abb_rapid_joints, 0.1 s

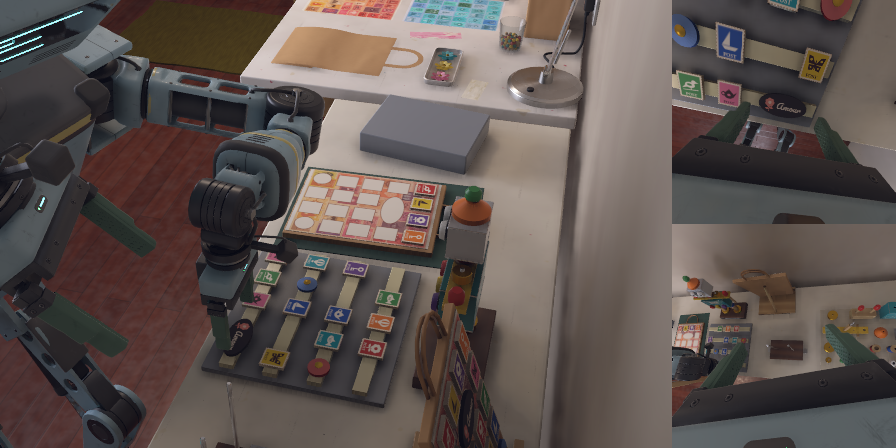R joints -15 141 75 76 118 -72 10, 610 -209 452, 54 36 -76, 50 -87 -5, 110. L joints 107 31 -78 112 84 -100 96, 449 109 66, -1 1 -100, 29 -96 -1, 90. Torso joints 388. Base. Camera 1055 -569 951, -42 66 -62, 85 53 -1
T_ROB_R: MoveAbsJ [-15.0,141.5,74.7,75.5,118.4,-72.4,9.6], vmax, fine, tool0;
T_ROB_R: g_MoveTo 110.0;
T_ROB_L: MoveAbsJ [107.3,31.3,-77.8,111.9,83.7,-99.8,96.1], vmax, fine, tool0;
T_ROB_L: g_MoveTo 90.1;
Set_torso [387.6];
Set_base [0.0,0.0,0.0];

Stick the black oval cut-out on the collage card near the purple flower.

T_ROB_L: MoveAbsJ [106.6,31.5,-78.2,111.8,82.9,-99.3,95.6], vmax, fine, tool0;
